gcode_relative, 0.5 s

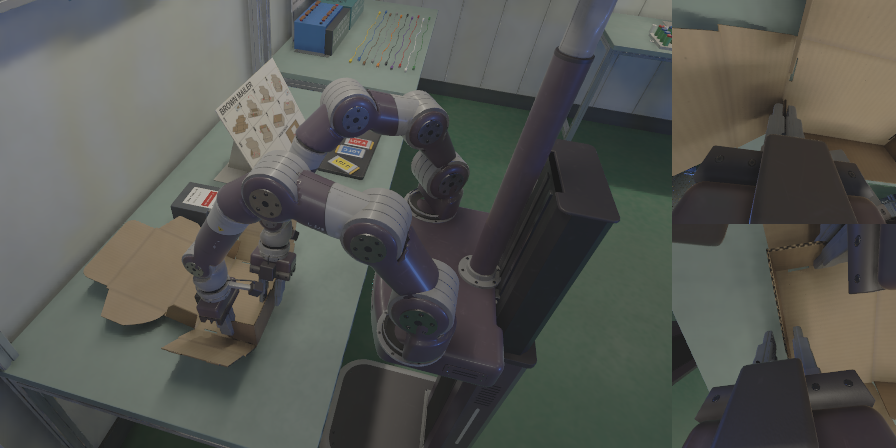R 383 69 840, -1 26 -96, 100 0 0, 27. L 451 164 823, -12 1 -99, 1 -100 -1, 6. Base. Camera 129 670 1679, 14 -72 -68, -97 -24 6

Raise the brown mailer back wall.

T1 G91 G1 X-0.1 Y-0.3 Z-2.2 A-0.1 B-0.6 C0.0 S1.1
T2 G91 G1 X0.0 Y0.0 Z0.0 A0.0 B0.0 C0.0 S5.1
